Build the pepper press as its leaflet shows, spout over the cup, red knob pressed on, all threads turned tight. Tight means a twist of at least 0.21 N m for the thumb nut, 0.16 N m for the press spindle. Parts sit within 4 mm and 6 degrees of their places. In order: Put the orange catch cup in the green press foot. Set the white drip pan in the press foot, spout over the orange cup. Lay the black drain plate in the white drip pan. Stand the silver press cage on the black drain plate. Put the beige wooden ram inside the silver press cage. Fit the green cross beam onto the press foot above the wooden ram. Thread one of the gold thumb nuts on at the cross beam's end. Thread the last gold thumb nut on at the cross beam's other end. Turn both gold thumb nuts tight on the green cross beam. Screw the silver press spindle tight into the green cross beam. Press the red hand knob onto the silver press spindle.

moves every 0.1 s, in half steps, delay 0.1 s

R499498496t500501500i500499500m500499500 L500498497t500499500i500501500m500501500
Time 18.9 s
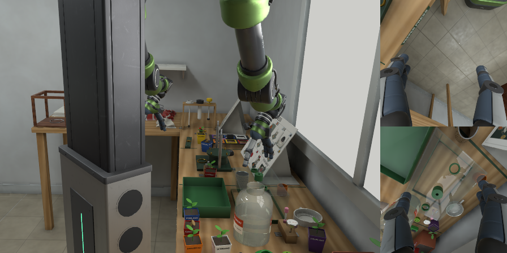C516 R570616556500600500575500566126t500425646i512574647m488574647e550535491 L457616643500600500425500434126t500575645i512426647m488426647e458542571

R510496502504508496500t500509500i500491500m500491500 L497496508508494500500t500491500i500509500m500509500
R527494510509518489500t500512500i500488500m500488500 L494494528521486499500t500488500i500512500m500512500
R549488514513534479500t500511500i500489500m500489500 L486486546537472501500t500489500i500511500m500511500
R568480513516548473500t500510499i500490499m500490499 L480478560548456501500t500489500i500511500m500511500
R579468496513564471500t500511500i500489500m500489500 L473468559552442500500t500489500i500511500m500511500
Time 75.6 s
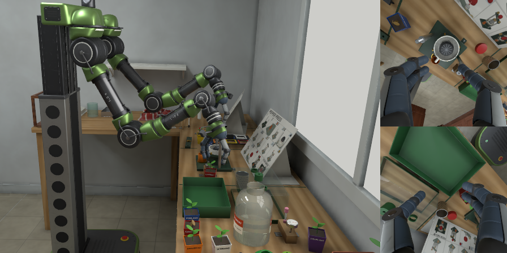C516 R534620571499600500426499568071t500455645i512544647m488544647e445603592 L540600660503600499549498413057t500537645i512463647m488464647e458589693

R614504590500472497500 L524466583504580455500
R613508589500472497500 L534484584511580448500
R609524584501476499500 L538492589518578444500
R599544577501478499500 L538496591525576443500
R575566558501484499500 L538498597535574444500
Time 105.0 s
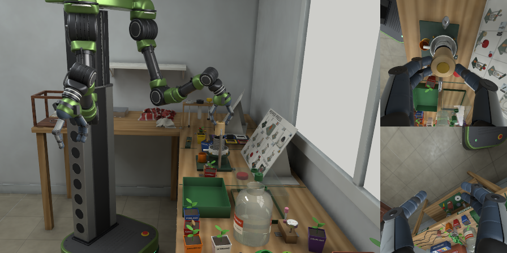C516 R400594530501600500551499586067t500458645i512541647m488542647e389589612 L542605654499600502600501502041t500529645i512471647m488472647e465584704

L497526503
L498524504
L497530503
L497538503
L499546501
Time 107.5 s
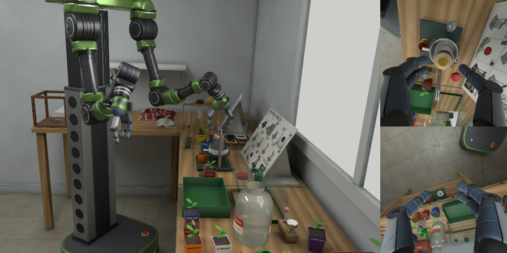C516 R444594550500600500520500598052t500465645i512534647m488534647e398589616 L541608658499600501598501520059t500539645i512462647m488462647e464585706

R613498583501472499500 L497450564500406497500
R616498580501472499500 L504464560494404494500
R619498575500474497500 L523472542485406487500
R620500570499476499500 L545478524475412477500
R623498568500478500500 L563480511467416471500
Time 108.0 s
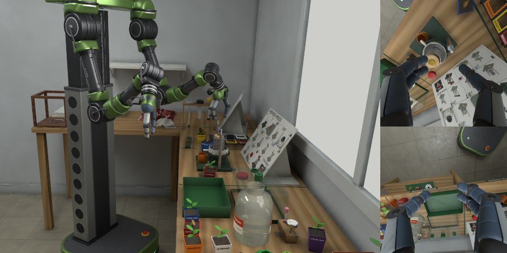C516 R468594565500600500501500600052t500465645i512534647m488534647e406588618 L544600668506600495566500575060t500539645i512462647m488462647e468583704

R624498566500480500500 L573482504460418467500
R624498566501482499500 L578482506455420468500
R623498565501484499500 L580482509453422468500
R622498566501484499500 L582480516450422471500
R622498566500486497500 L582478522447422473500
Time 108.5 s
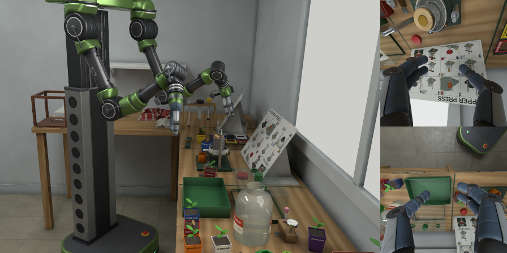C516 R493594578499600500488500599052t500465645i512534647m488534647e421583619 L561597669536590477518517597060t500539645i512462647m488462647e472582706

R622498566500488497500 L579476533444422476500
R620498565499488499500 L577476543444422479500
R610498560500490500500 L571478554442422483500
R597498552 L567478564442424486500
R576498541501494499500 L561478575441424490500
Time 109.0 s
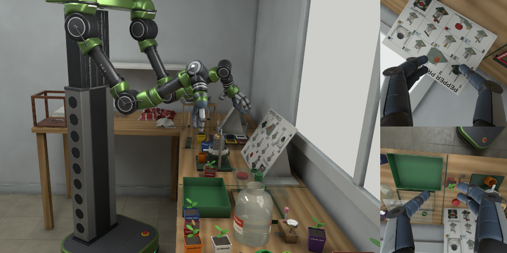C516 R517595591499600500481500598052t500465645i512534647m488534647e436575622 L577592677562573472473554580060t500539645i512462647m488462647e476581710

R556498529 L555478586441422493500
R534498521 L546480597441422496500
L540482606441422499500
L532484614441422502500
L524486618440422504500
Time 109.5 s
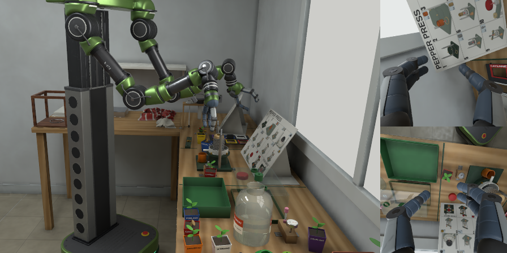C516 R525595595500600500479500598052t500465645i512534647m488534647e442571624 L587588696577561483445578528060t500539645i512462647m488462647e479581718

L514488622440424507500
L506488625442424509500
L492490624442424511500
L480492624443422513500
L466494618443422516500
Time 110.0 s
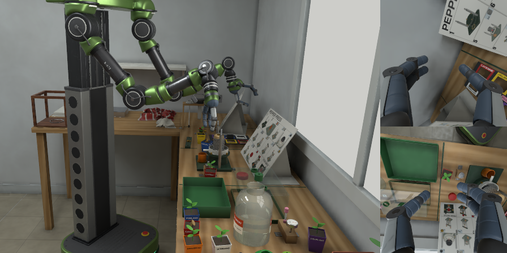C516 R525595595500600500479500598052t500465645i512534647m488534647e441571623 L589587722578562500442573464060t500539645i512462647m488462647e480581728

L455494615444422517500
L444496606446422519500
L434500599447422520500
L425504589449422524500
L416504580448422527500
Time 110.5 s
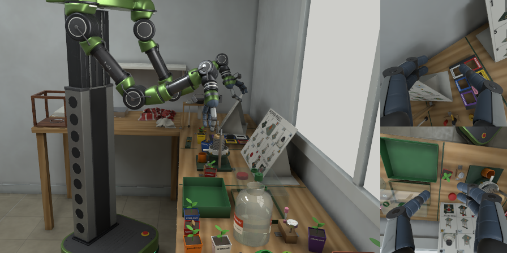C516 R525595595500600500479500598052t500465645i512534647m488534647e441571623 L578587744565574514469543416060t500539645i512462647m488462647e475583736

L408506569451422530500
L403508560451420533500
L400508549454420536500
L399508542455420537500
L396508533460420539500
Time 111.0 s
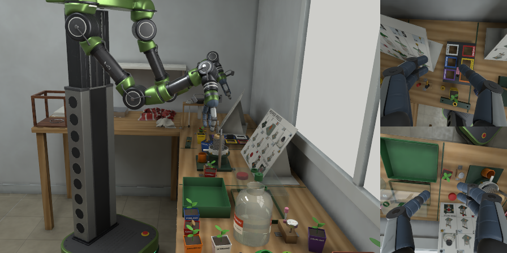C516 R525595595500600500479500598052t500465645i512534647m488534647e442571623 L558589756538591515515510402060t500539645i512462647m488462647e468586740

L398506529462418539500
L398506523465418539500
L402504522469416538500
L415502526475414532500
L430498531481412524500
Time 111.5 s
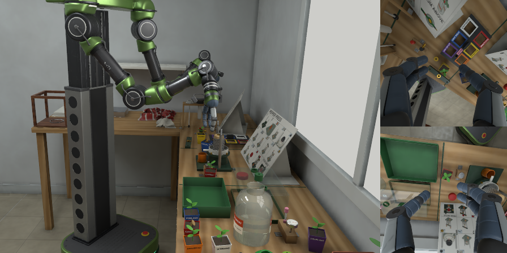C516 R525595595500600500479500598052t500465645i512534647m488534647e442571623 L538591761507600504566498425060t500539645i512462647m488462647e461588741

L451496533487416515500
L467496535493426507500
L481496529497442503500
L487496524500456500500
L493496515
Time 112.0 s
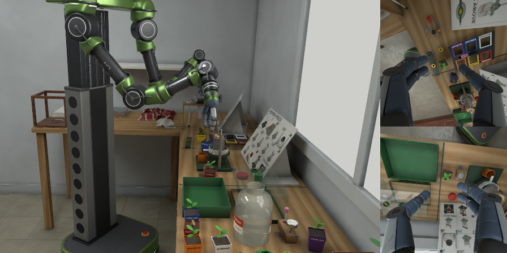C516 R525595595500600500479500598052t500465645i512534647m488534647e442571623 L531590768500600500594500465060t500539645i512462647m488462647e457589740

hold
hold
L497498500500498500500
hold
hold
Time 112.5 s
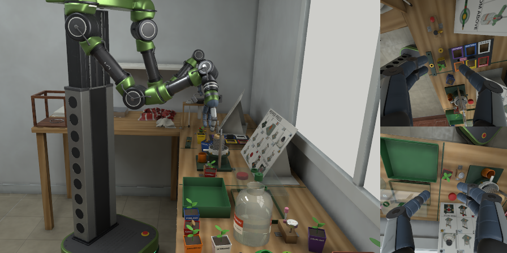C516 R525595595500600500479500598052t500465645i512534647m488534647e442571623 L531590769500600500596500471060t500539645i512462647m488462647e456589740

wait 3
L494498497
hold
L496496496
hold
hold
L496498498
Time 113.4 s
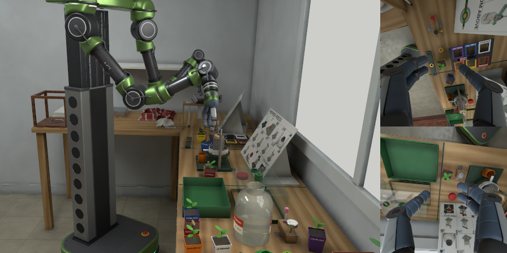C516 R525595595500600500479500598052t500465645i512534647m488534647e442571623 L531590768500600500596500471060t500539645i512462647m488462647e456589740

hold
B500499501
B499498506
B498495513
B497492522
R496498498 B496489530
